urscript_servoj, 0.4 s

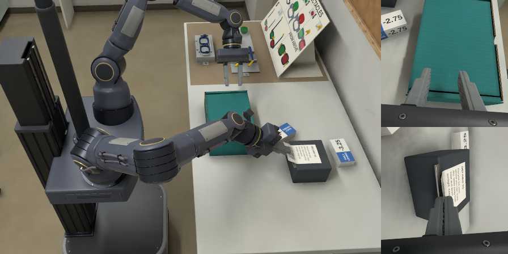R joints 30 44 51 102 58 -42 -4, 650 -186 96, 84 0 -55, 55 0 84, 0. L joints -7 31 -13 85 34 70 73, 517 112 128, 1 -71 -71, -100 -2 0, 36. Torso joints 446. Base. Camera 324 -942 1025, 2 68 -73, 100 -4 -1
servoj([0.5312, 0.7680, 0.8891, 1.7812, 1.0089, -0.7338, -0.0652]) # right
rq_move(255) # right
servoj([-0.1152, 0.5458, -0.2216, 1.4831, 0.5913, 1.2136, 1.2716]) # left
rq_move(172) # left
set_torso([0.446])
set_base([0.000, 0.000, 0.0000])

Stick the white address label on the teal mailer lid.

servoj([0.5083, 0.7306, 0.8921, 1.7369, 1.1472, -0.7214, -0.1711]) # right
servoj([-0.1159, 0.5435, -0.2217, 1.4856, 0.5911, 1.2130, 1.2715]) # left
set_base([0.000, 0.000, 0.0003])
